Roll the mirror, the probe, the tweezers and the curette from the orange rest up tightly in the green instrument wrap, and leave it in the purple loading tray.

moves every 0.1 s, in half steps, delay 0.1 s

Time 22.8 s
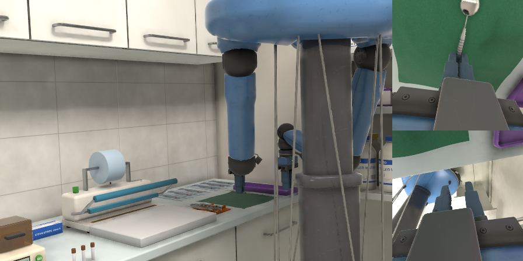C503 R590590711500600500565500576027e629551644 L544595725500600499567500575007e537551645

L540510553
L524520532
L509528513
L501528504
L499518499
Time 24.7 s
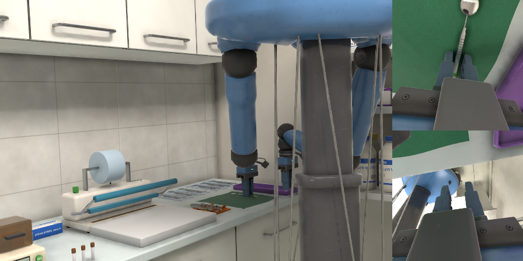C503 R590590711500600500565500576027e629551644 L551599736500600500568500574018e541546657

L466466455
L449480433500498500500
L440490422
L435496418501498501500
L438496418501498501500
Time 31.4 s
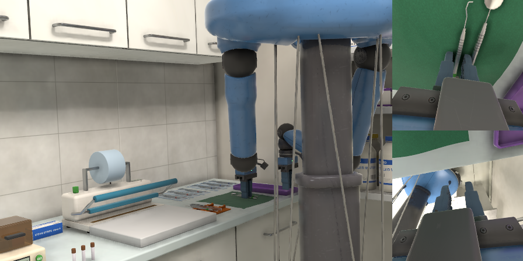C503 R590590711500600500565500576027e629551644 L549601729500600499567500574018e540549650

L501478499
L496458493
L476458471503498500500
L454472444
L441486427501498501500
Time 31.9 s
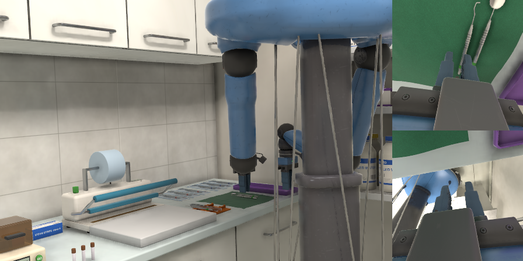C503 R591590711500600500565500576027e629551644 L544593723500600501567499574018e538551644

L435494421
L434496419
L435498421501498501500
R501500501 L435498421
L434498422
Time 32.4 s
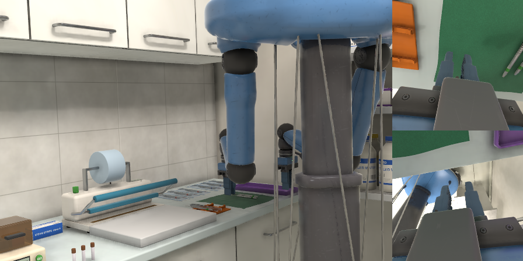C503 R590590711500600500565500576027e629551644 L528592703500600502566498575018e535555627

L434498422499498501500
L435498421500496503500
L438498424
L443498433
L455498449
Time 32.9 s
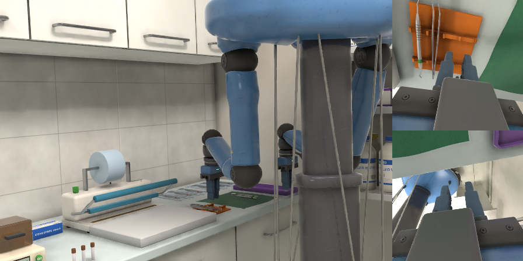C503 R590590711500600500565500576027e629551644 L511591682499600503564498576018e537556610

L470500465
L485500484
L494500497500500500500
hold
L500500500
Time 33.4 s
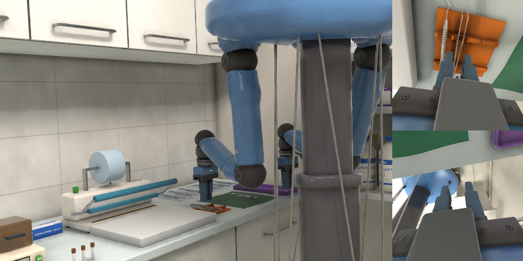C503 R590590711500600500565500576027e629551644 L505591676499600503564498576018e541555605

L500502500
L500514500
L500528500497498500500
L500532500496498498500
L499528501496500498500
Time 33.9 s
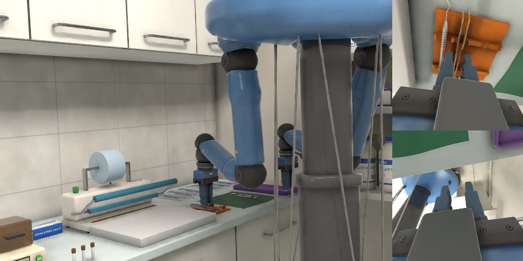C503 R590590711500600500565500576027e629551644 L505595676499600502564499577018e541555605

L500516500
L500506500
hold
hold
hold
hold
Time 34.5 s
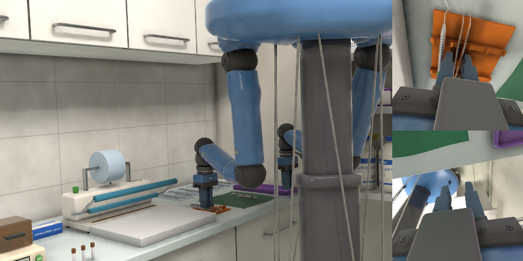C503 R590590711500600500565500576027e629551644 L505598676500600500564500577018e540555606

L500498500500500500482
hold
hold
hold
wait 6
L503490503
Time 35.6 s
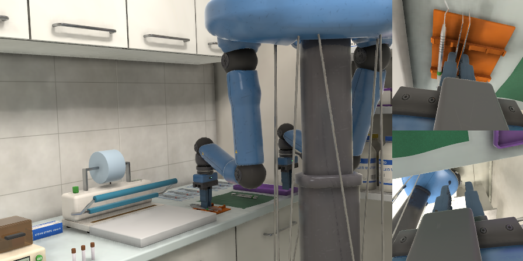C503 R590590711500600500565500576027e629551644 L505598676500600500564500577009e540555606

L508470509
L523468528
L544486557
L558498577500502500500
L564502585
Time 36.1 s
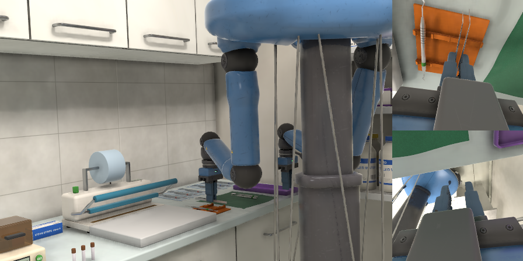C503 R590590711500600500565500576027e629551644 L512594685499600500564501577009e537556610

L566502586501502499500
L566502586
L567502585501502499500
L567502585501504499500
L563502583
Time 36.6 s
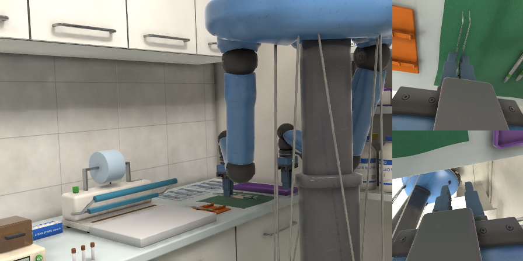C503 R590590711500600500565500576027e629551644 L530594708499600500566501575009e535555629

L560502580
L550508566501502499500
L535516544
L520524525
L507528510
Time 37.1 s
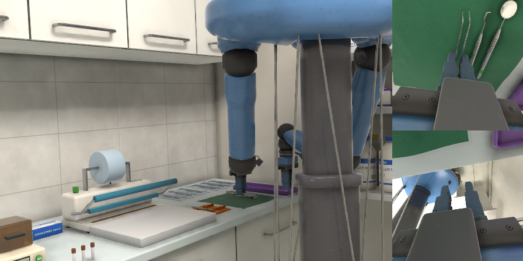C503 R591590711500600500565500576027e629551644 L544597726499600500567500574009e538550646

L500524500
hold
hold
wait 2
L500500500500500500510
L500500500500500500509
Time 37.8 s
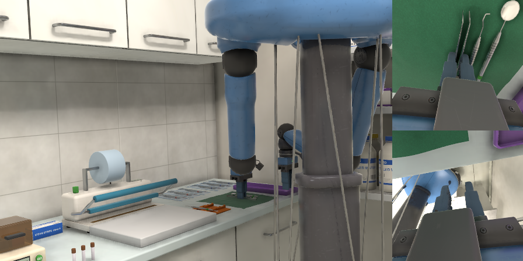C503 R591590711500600500565500576027e629551644 L544601726500600500567500574009e538550646

hold
hold
hold
hold
L499496499
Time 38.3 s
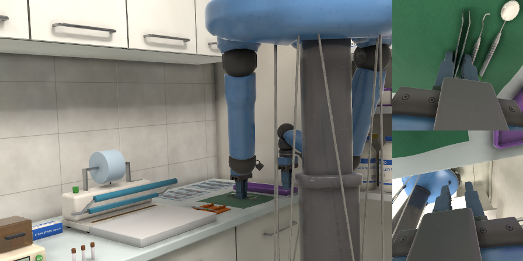C503 R590590711500600500565500576027e629551644 L544601726500600500567500574018e538550647

L500476497
L496458493
L476460468
L453474440
L441486424
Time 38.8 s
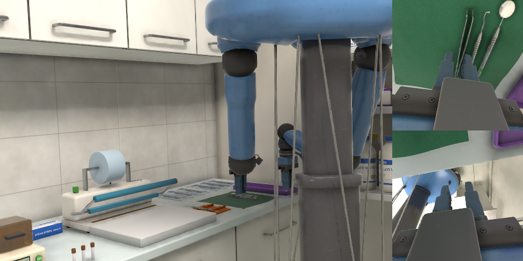C503 R591590711500600500565500576027e629551644 L542595723500600501567500574018e537551644

L437494420500498500500
L435498418
L438498418501498501500
L438498418
L435496418500498503500
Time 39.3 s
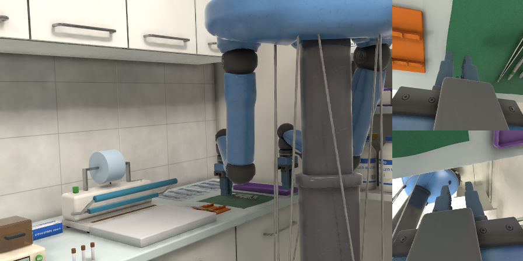C503 R590590711500600500565500576027e629551644 L525592701500600502566499575018e534555624

L435496418
L437498420499498501500
L439498425
L443498430501498501500
L457500444
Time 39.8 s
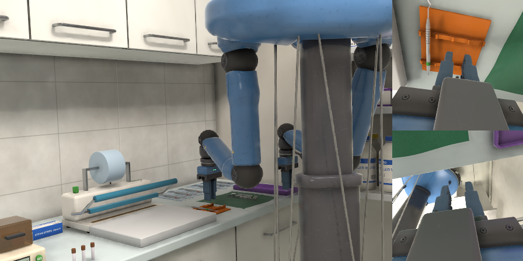C503 R590590711500600500565500576027e629551644 L507591679499600502565499576018e539556608

L472500463
L485498484
hold
hold
L500502500
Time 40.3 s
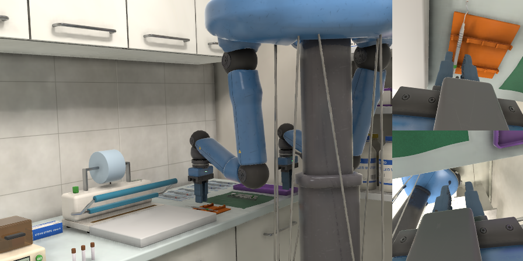C503 R591590711500600500565500576027e629551644 L501591671499600503564499576018e543555604

L500504500
L500514500497500500500
L500526497496498498500
L499530499496498498500
L500528500
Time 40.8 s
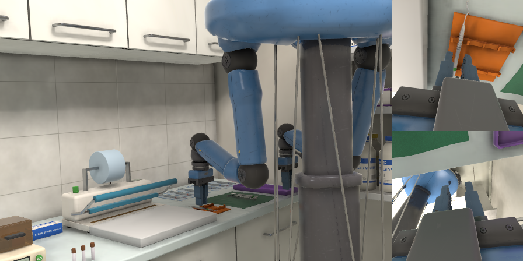C503 R590590711500600500565500576027e629551644 L501595670499600501564500577018e542555604

L500518500499500499500
hold
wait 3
L500500500500500500482
hold
hold
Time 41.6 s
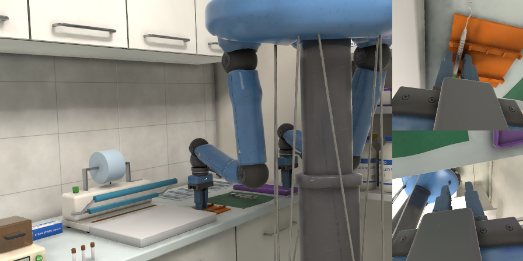C503 R590590711500600500565500576027e629551644 L500599670500600500564500577018e542555604

hold
hold
hold
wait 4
L501496501
L505478506
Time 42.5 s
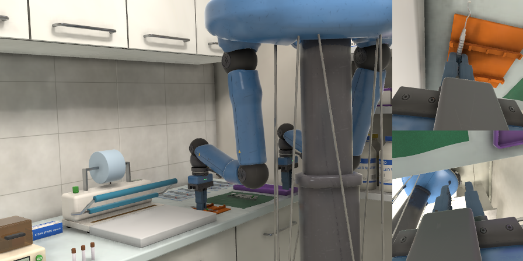C503 R590590711500600500565500576027e629551644 L501598671500600500564500577007e542555604

L513464518
L532476544500502500500
L554494570
L563502583500502500500
L566504586
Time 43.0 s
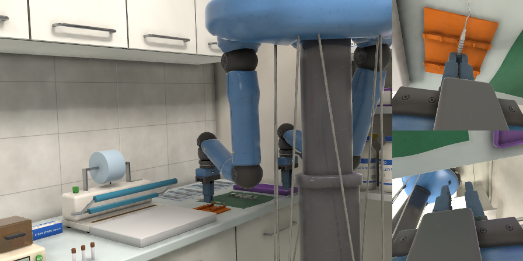C503 R590590711500600500565500576027e629551644 L509594682499600499565501576007e538556609

L567504588501502499500
L566502586
L564502588501502499500
L564502588501502499500
L563502583501502499500
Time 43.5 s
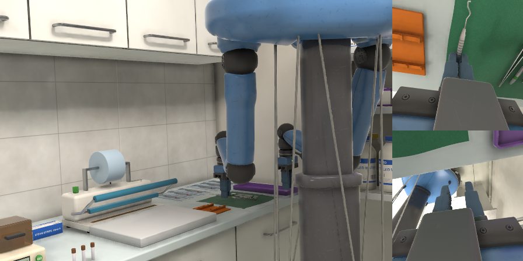C503 R590590711500600500565500576027e629551644 L527595706499600499566501575007e534555627

L559504576501502499500
L543512558501502499500
L528520537
L513526518
L503528506
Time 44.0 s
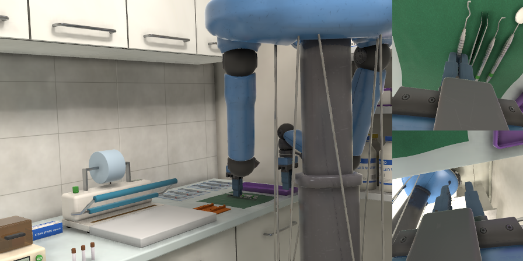C503 R591590711500600500565500576027e629551644 L540599722500600499567501574007e537552643

L499518499
hold
hold
L500500500
L500500500500500500511
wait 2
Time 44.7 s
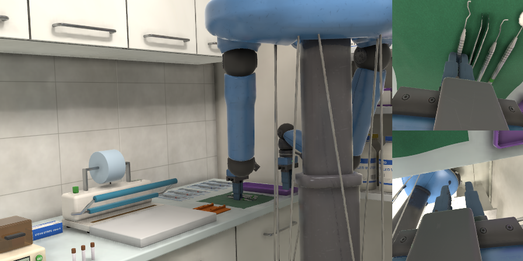C503 R591590711500600500565500576027e629551644 L540602722500600500567500574007e537552643

hold
hold
hold
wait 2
L500498500
L501486501
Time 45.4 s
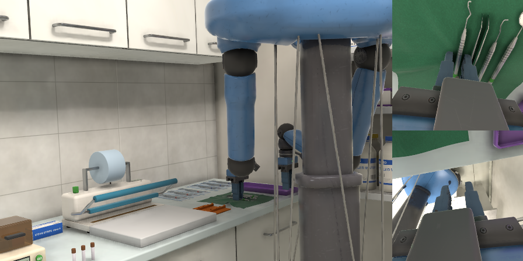C503 R590590711500600500565500576027e629551644 L539602722500600500567500574018e537552643

L505474506500502500500
L518480519
L527492532
L526498531
L519500521
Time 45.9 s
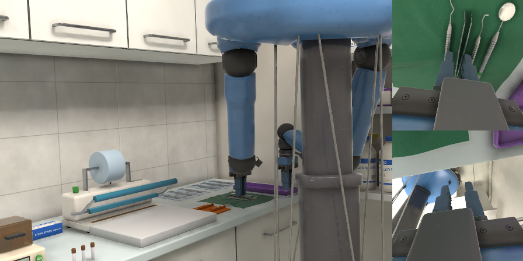C503 R590590711500600500565500576027e629551644 L544598727500600500568500574018e538550647

L509500510
hold
hold
hold
hold
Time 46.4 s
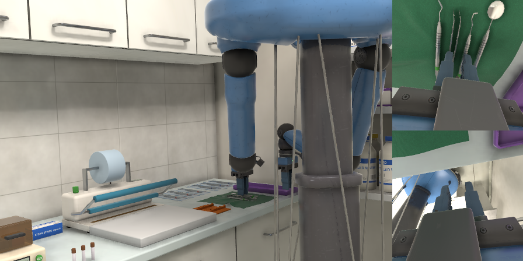C503 R590590711500600500565500576027e629551644 L545598729500600500568500574018e539549650

L501500501500500500540
L500500500500500500540
L500498500500500500540
L500498500500500500540
L500500500500500500540
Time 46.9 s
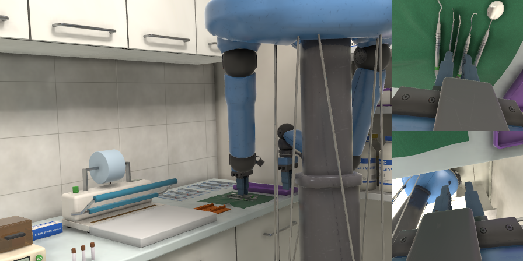C503 R590590711500600500565500576027e629551644 L545598729500600500567500574026e539549650

L501500499500500500540
L500500500500500500540
L500500500500500500532
hold
hold
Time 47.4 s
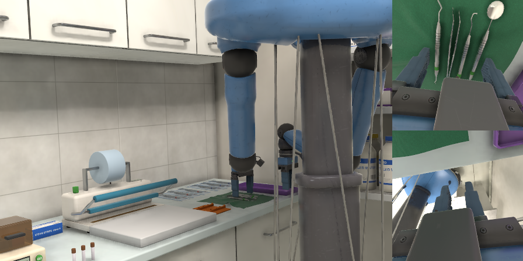C503 R590590711500600500565500576027e629551644 L545598729500600500567500574094e539549650

hold
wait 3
L500506500
L500516500
L499518499
L499510499
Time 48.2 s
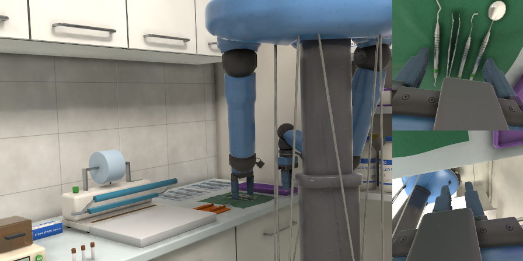C503 R590590711500600500565500576027e629551644 L545600729500600500567500574094e539549650

L501502499
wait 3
L500500500500500500460
L500500500500500500460
L500498500500500500460
hold
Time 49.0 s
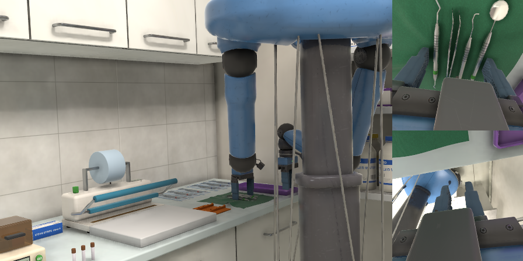C503 R590590711500600500565500576027e629551644 L546601729500600500567500574093e539549650

L500500500500500500460
L500500500500500500464
hold
hold
hold
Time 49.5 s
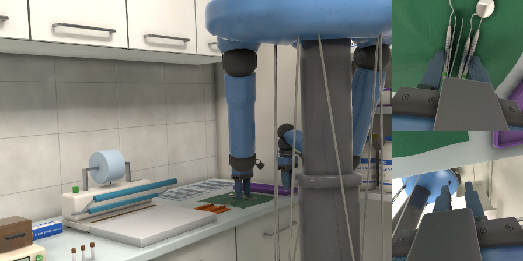C503 R590590711500600500565500576027e629551644 L546601729500600500567500574038e539549650

hold
hold
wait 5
L500496500
L499478501
L498464510
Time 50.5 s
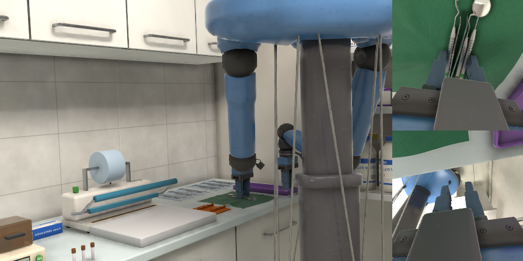C503 R590590711500600500565500576027e629551644 L546601729500600500567500574037e539549650

L495472542
L488486576
L486496594
R498502504 L486500597
R486506521 L488498593
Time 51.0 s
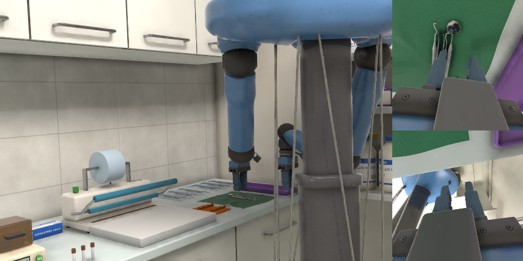C503 R591590711500600500565500576027e629551644 L543595743500600499567500574037e539542664

R473512539500502500500 L488496582
R462516556500504500500 L490498563
R456520568500504500500 L494500544
R461516558 L496500522
R474510540503502500500
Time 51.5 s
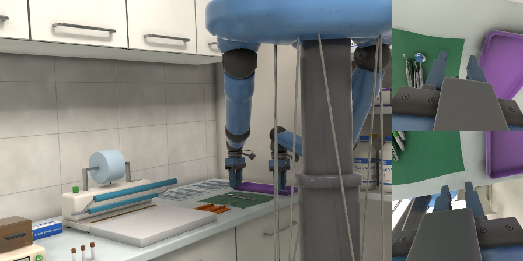C503 R582594725500600499567501575027e621544658 L540595764500600499567500574037e538523686

R488504519503502500500
hold
hold
hold
R500514500 L499512499500500500489
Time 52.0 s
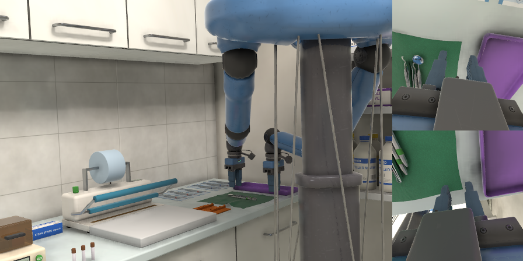C503 R579595728500600500567500574027e619542660 L540595764500600500567500574037e538523685

R500526500 L496524498
R499526499 L496524498
R499518499 L499518499
R501514499 L500516497
R501514499 L501512499
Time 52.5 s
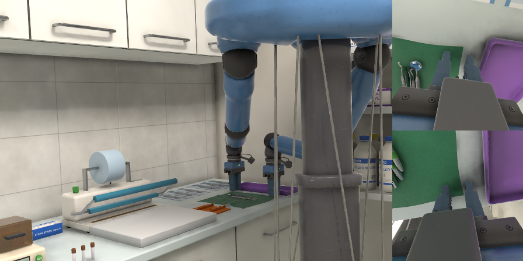C503 R579600729500600500567500574027e619543659 L540600764500600500567500574026e538522686

L501506499
R501506499499500501500 L500502500
R500506500
hold
R500506500500500500492 L500502500500500500492
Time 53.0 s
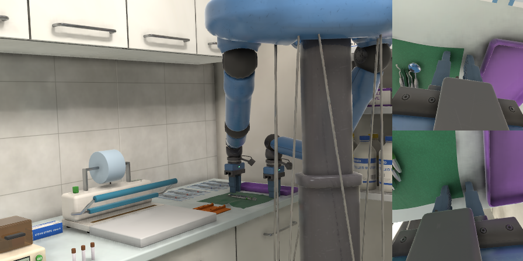C503 R579601729499600500567501574027e620542660 L540602763500600500567500574026e538521687

hold
R501504499501500499492 L500502500500500500492
L500502503500500500492
hold
R500506500500500500492
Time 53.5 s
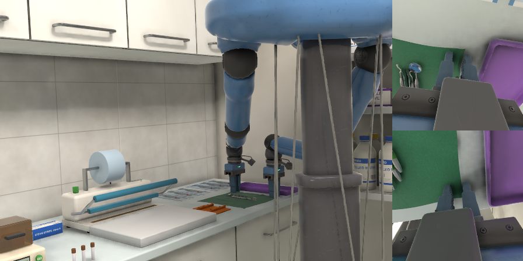C503 R579601728500600500567500574019e620543659 L540602763500600500567500574018e538521687

L500502500501500499492
R501506501499500499496 L500502500501500499495
L500502500500500500496
R503506500500500500497 L500502503500500500497
hold
